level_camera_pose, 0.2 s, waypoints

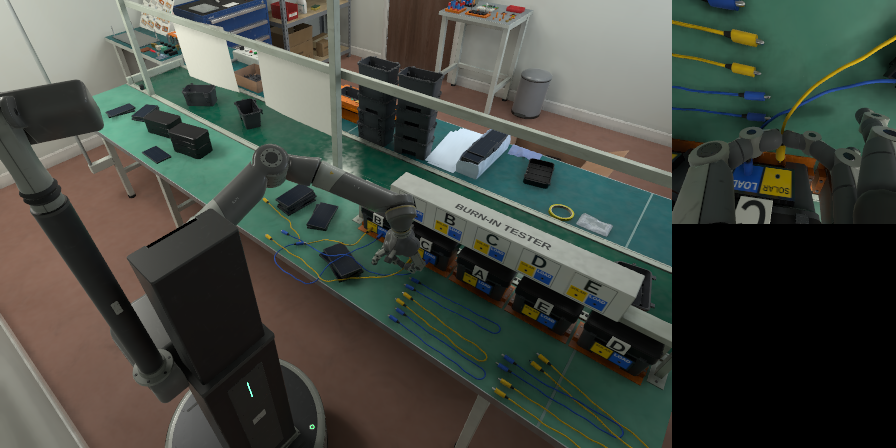R 204 1071 946, 13 99 6, -79 7 61, 0, tips 0 -14 159, 30 101 174, 0 7 161, -30 100 174. Base. Camera 1868, -2 68 74, 100 3 0
R551768487513599506421507561000t500500500i500500500m500500500r500500500 B500500500

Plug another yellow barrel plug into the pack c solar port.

Rt500507496i500495503m500490494r500495502
